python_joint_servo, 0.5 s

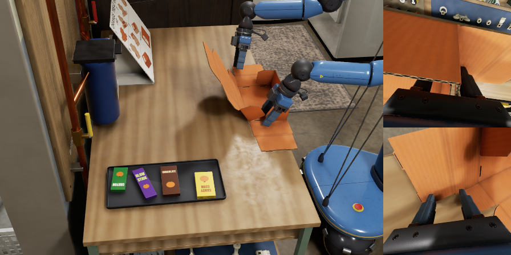R joints 12 22 63 27 -80 -13, 595 -226 813, 19 41 -89, 1 91 42, 52. L joints -15 7 82 -7 -62 16, 564 110 800, 47 -1 -88, 1 100 0, 52. Torso joints 734. Base. Camera 993 1334 1822, -10 -76 -65, -99 12 1
right.servo_j([0.211, 0.389, 1.093, 0.466, -1.392, -0.222])
right.gripper.move(0.052)
left.servo_j([-0.265, 0.114, 1.431, -0.131, -1.077, 0.287])
left.gripper.move(0.052)
torso.move(0.734)
base.move(0.000, 0.000, 0.000)

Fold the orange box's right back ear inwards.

right.servo_j([0.174, 0.575, 0.749, 0.615, -1.107, -0.293])
left.servo_j([-0.267, 0.108, 1.402, -0.140, -1.033, 0.299])
torso.move(0.733)
